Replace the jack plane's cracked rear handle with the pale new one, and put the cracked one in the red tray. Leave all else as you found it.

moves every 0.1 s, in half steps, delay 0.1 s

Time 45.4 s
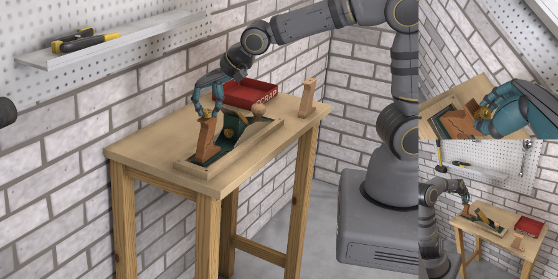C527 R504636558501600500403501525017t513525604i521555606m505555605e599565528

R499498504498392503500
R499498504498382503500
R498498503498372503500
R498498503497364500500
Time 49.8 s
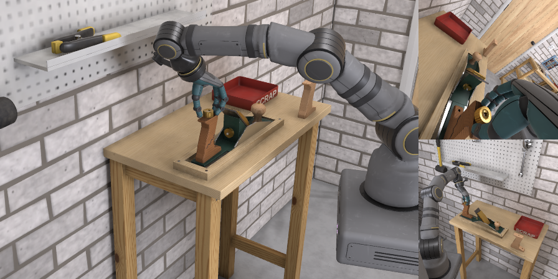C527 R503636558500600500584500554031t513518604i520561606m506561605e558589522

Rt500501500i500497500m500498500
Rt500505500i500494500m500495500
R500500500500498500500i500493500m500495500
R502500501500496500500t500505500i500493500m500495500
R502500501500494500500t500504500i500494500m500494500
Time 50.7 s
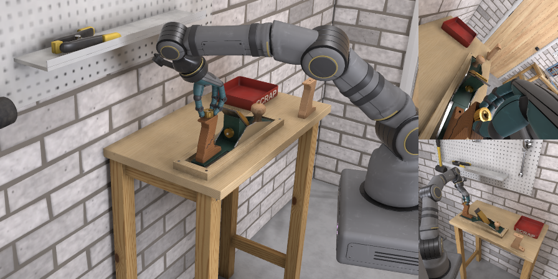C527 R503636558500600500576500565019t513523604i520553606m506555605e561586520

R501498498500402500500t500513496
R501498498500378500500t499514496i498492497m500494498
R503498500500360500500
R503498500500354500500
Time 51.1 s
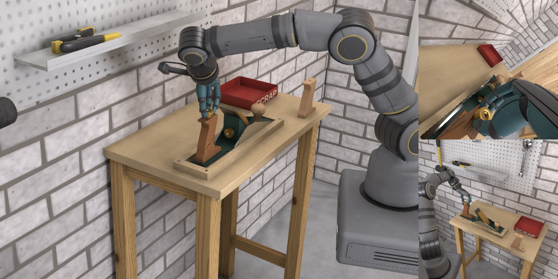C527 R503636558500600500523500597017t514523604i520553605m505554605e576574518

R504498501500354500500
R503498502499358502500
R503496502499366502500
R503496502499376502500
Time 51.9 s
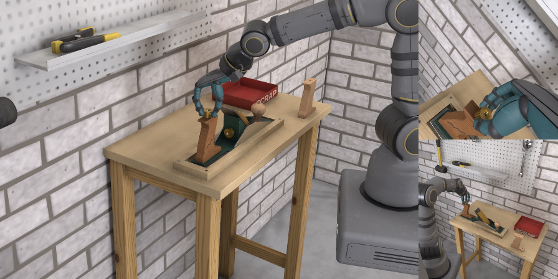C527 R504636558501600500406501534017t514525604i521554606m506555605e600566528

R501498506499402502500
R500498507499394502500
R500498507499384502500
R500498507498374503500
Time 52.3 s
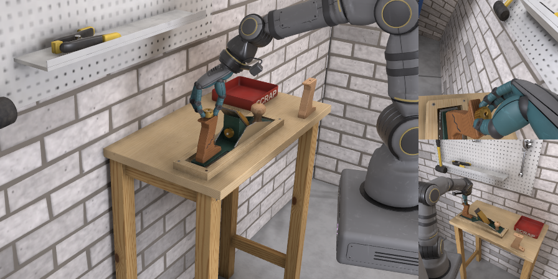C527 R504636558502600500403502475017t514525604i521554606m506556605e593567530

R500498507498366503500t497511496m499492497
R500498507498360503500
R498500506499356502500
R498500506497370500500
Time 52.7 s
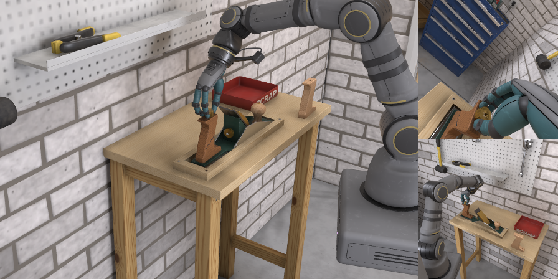C527 R504636558500600501450501414017t513524604i521553606m505555605e576575537

R499500504498394499500
R499498504498432499500
hold
hold
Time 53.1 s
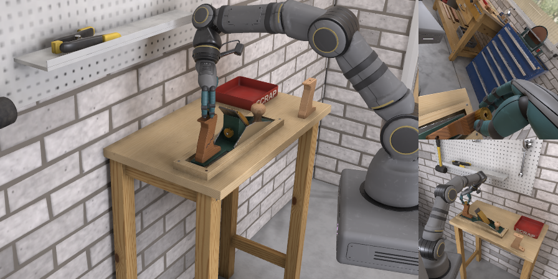C527 R504636558500600500496500400017t513524604i521553606m505555605e567583542

hold
hold
R500500503500506500500t499508498i499495499m500496499
R500500503500516500500t500501500i500499500m500499500
R500498503500540500500t500499500i500501500m500501500
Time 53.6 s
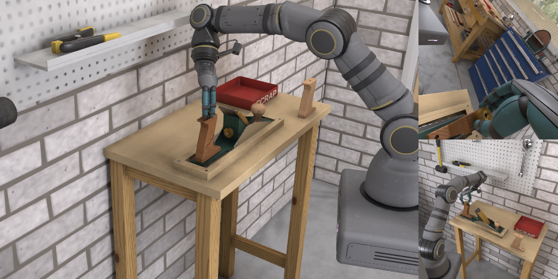C527 R504636558500600500495500400017t512524604i521553606m505555606e567583542

R500498503500566500500t500498500i500501500m500501500
R500498503500600500500t500498500i500502500m500502500
R500498503500628500500t500497500i500502500m500502500
R500498500500646500500t500496500i499508499m500505499
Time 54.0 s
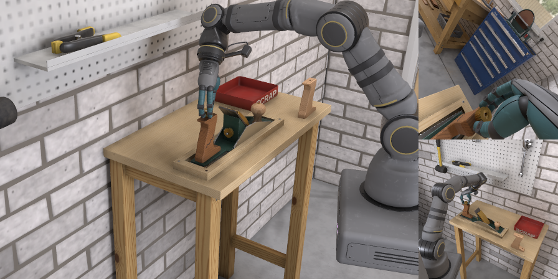C527 R504636558500600500456500410022t512521604i521556606m505558606e577575537

R500498500500650500500i499508498m500504499
R500498500499638502500i499505499m500502500
R499498502500624500500t501499500i500501500
R499498502502612501500i500499500
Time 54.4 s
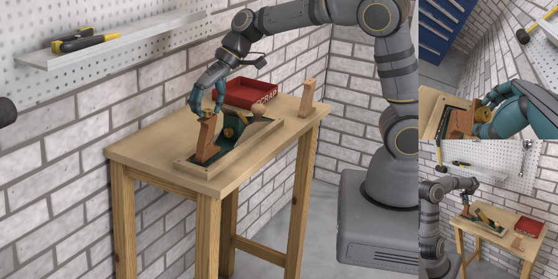C527 R504636558501600500404501473031t512518604i520563605m505562605e594567530

R497498500502604501500
R497496500500598503500i500499500
R496496499500596503500
R497498500500600503500
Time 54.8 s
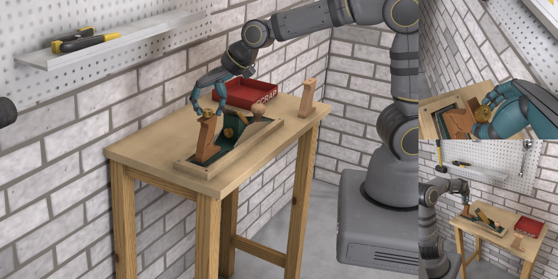C527 R504636558501600499405501533031t513518604i520562605m505562606e600566528

R497500500502606501500
R498500503502616501500
R498498503502630501500e424518465
R499500502502644501500
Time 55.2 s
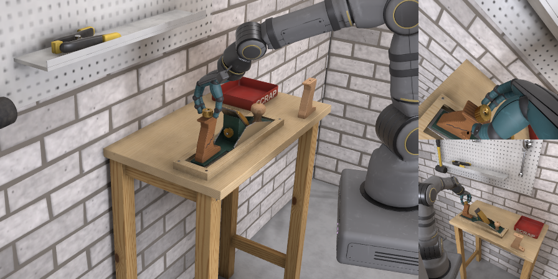C527 R504636558501600499442502582031t513518604i520561605m505562606e593567525

R497498500503652500500
R498500499503654500500
R498502499501654498500
R500502500501646498500
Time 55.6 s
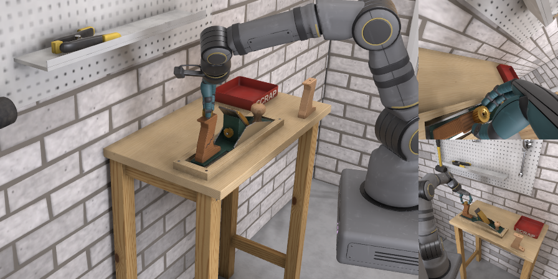C527 R504636558500600499525501597031t513518604i520561605m505562606e573576518

R500502500500622497500
R500500503498592499500
R500500503500554500500
R500498503500524500500
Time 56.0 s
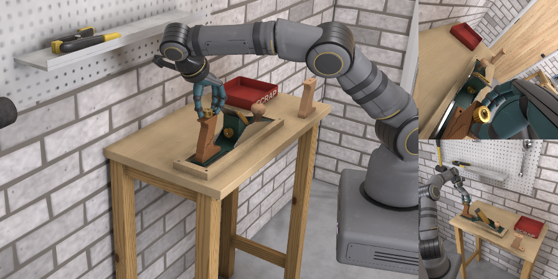C527 R503636558500600500581500559031t513518604i520561605m505562606e559588521

hold
R502498501
hold
hold
Rm500498499
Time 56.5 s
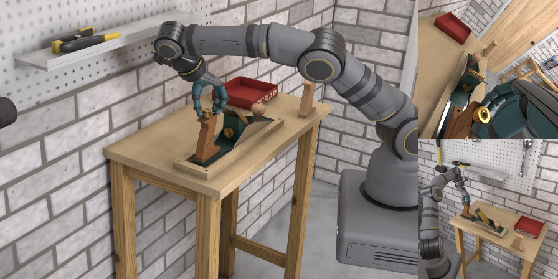C527 R504636558500600500584500554031t513518604i520561605m505562606e558589521

R500500500500498500500t500506500i500494500m500493499
R499500502500496500500t500508500i500491500m500492500
R499500502500492500500t500504500i500498500m500499500
R500500503500482500500t500507498i499498499m500498499
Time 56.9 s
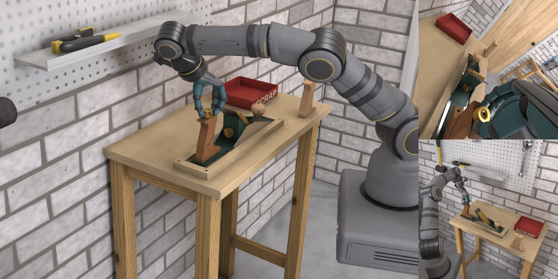C527 R503636558500600500583500555021t513522605i520556605m505555605e559589521

R502500501500470500500t501512497i499497499m500496498
R503498500500448500500i499496499
R503498500500424500500t501512497i499494499m500495499
R502498501500394500500t500512497
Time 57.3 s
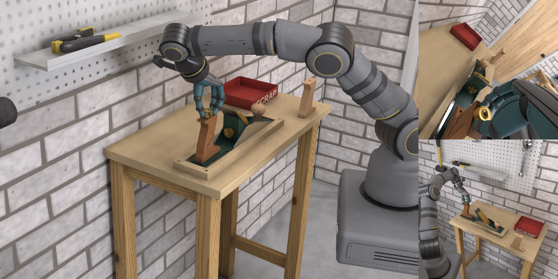C527 R503636558500600500566500575018t514524604i520556605m505554604e564583518

R502498501500372500500
R502498501500358500500
R502498501500354500500t499513496m500495498
R502498501500354500500
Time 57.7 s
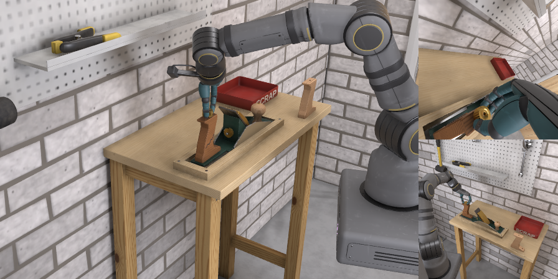C527 R503636558500600500496500600018t514524604i519555605m505554605e582571520

R502498501499360502500
R502498501499370502500
R502498501499380502500
R502498501499392502500t498511497i500493498
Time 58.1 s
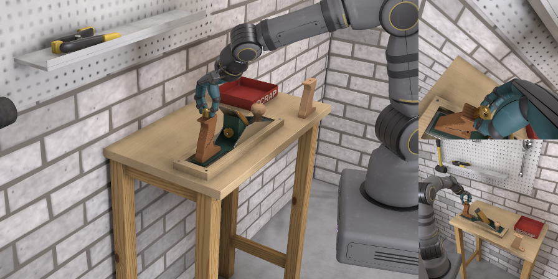C527 R504636558501600499427501568017t514525604i520556605m505555605e598566526

R500498503500400503500
R500498503500404503500
R499498504502404501500
R499498504499400502500
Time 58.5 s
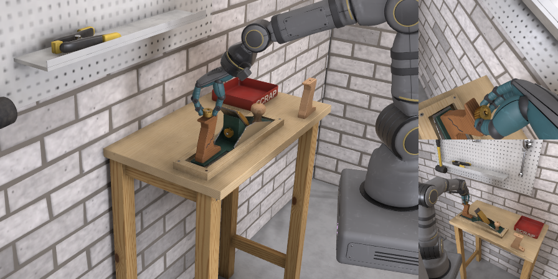C527 R504636558501600500401501517017t513526604i521556605m505555605e599566528

R500498503499390502500
R499498502496380502500
R499498502496370502500
R499498502497364500500
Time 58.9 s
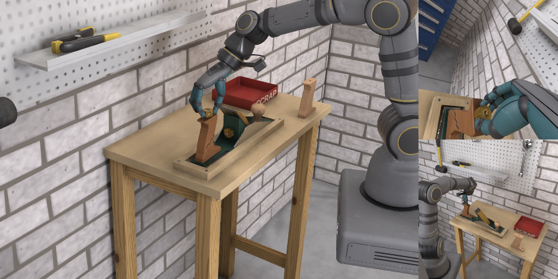C527 R504636558501600501412501453017t512526604i521556605m505556605e588569531

R499498502497358500500
R499498502497360500500
R500500503497378500500
R502500501497406500500
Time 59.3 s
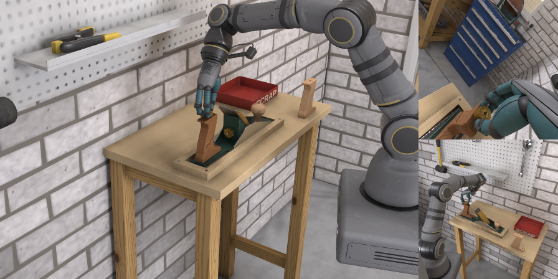C527 R503636559500600500473500404017t512525604i521555605m505555605e571579540

R502500501499444502500
Re480518503
hold
hold
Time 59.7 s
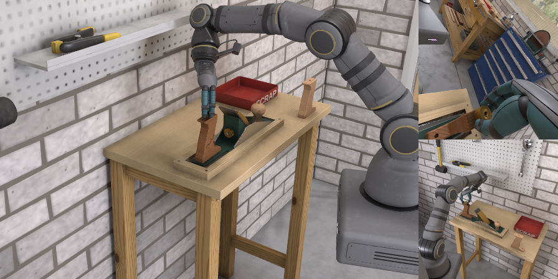C527 R503636559500600500497500400017t512525604i520555605m505555605e566584542

hold
Rt501510497
R502498501500508500500t501505499i499497499m500497499
R502498501500518500500t500499500i500501500m500501500
R502498501500540500500
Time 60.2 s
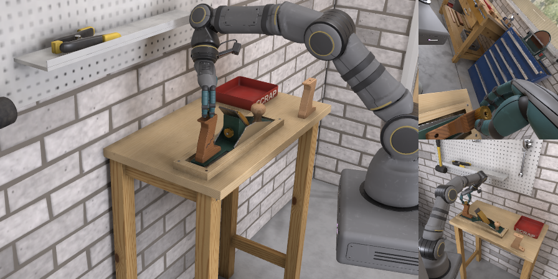C527 R503636559500600500495500400018t512525604i520556605m505556605e566583541

R502500501500566500500t500498500i500501500m500501500
R502498501500600500500t500498500i500502500m500502500
R502498501500628500500t500497500i500503500m500503500
R501498498500644500500t500497500i500504500m500504500
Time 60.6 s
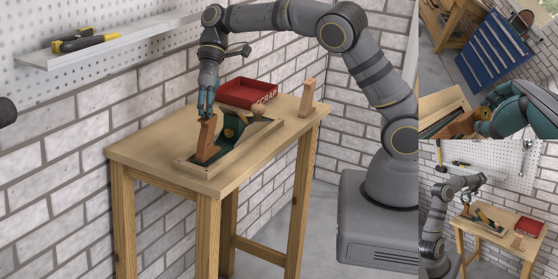C527 R504636559500600500456500410023t511522604i521558605m505558605e576575536

R501498498498648499500t501496500i500502500m500502500
R500498500500638500500
R499498502500626500500
R499496502502614501500
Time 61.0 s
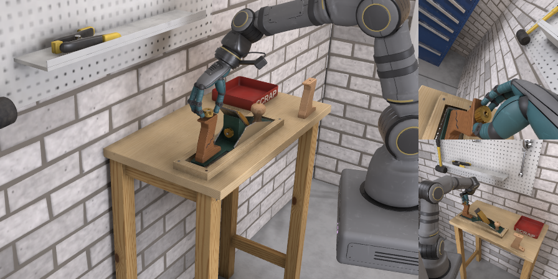C527 R504636558501600500404501473029t512519604i521561605m505561605e594567529

R497496500500604503500i499500500
R496496499500598503500
R496498499500596503500
R497498500502602501500
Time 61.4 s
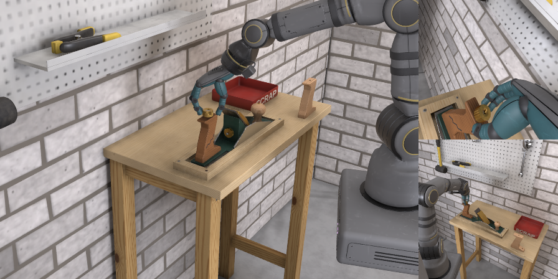C527 R504636558501600499405501533030t512518604i520561605m505561605e600565528

R498498503502610501500
R498498503502620501500
R498500503502634501500
R499500502502646501500e398534450
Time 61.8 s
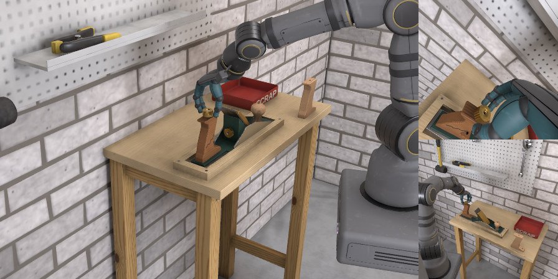C527 R504636558501600499444502583030t512518604i520561605m505561605e593567524

R499500502503652500500
R498500499503654500500
R498500499501654498500
R498502499501644498500
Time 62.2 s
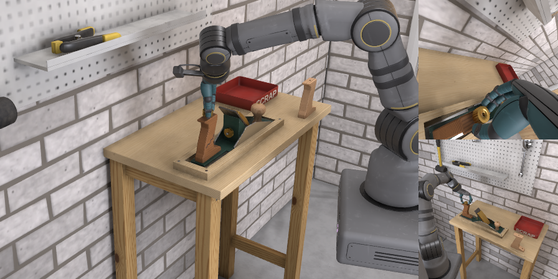C527 R504635558500600499528501596030t512518604i520561605m505561605e572577517

R499502502501620498500
R500502500498588499500
R502500501498550499500
hold
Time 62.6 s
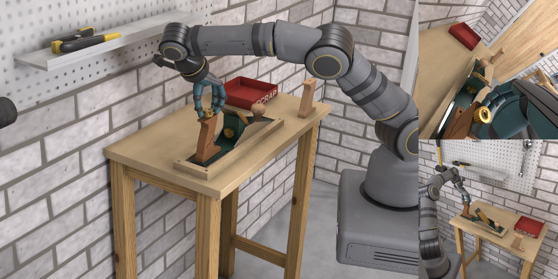C527 R503636558500600500582500558030t512518604i520561605m505561605e559589520

hold
hold
hold
Rt500504500i500496500m500496500
R500498503500498500500t500509500i500491500m500490500
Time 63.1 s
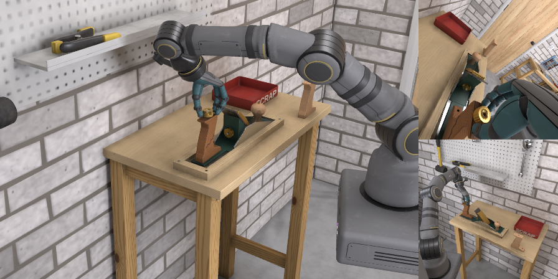C527 R503636558500600499584500554028t512519604i520560605m505560605e558590521

R500498503500496500500t501503500i500499500m500499500
R500498503500492500500t501507499i500498500m500498499
R502500501500482500500t501511497i499497499m500497498
R500500500500470500500t501512497i499495499m500495498
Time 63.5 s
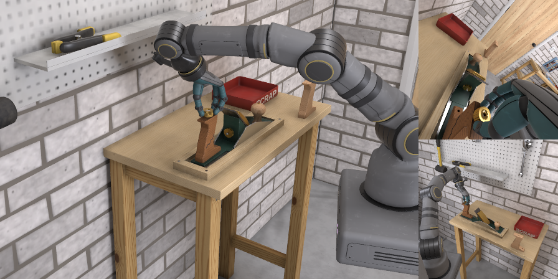C527 R503636558500600499582500557019t513523604i520556605m505555605e559589520

R502500501500448500500t501513496i500494498m500495498
R502498501500424500500
R502498501499394502500
R502498501500372503500t500512497
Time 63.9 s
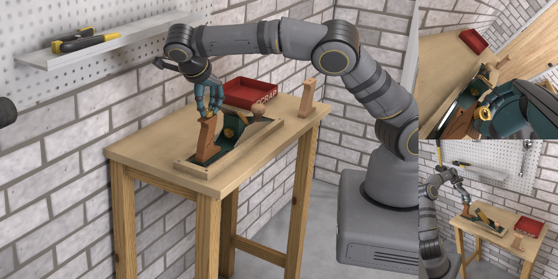C527 R503636558500600499554500584017t513524604i520555605m505554604e567581517

R503498502500358503500i499495499
R503498502502354501500
R502498501500356500500
R502498501500360500500
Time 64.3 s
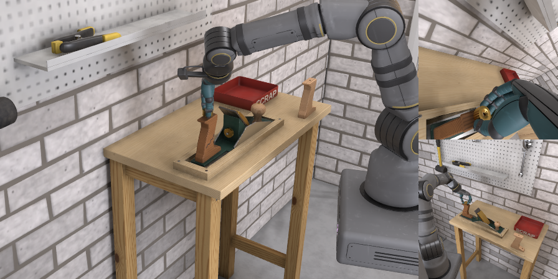C527 R504636558500600499474501597017t513524604i520555605m505554604e588568521

R500498503500370500500
R500498503499378502500
R500498503499390502500
R499498504499398502500
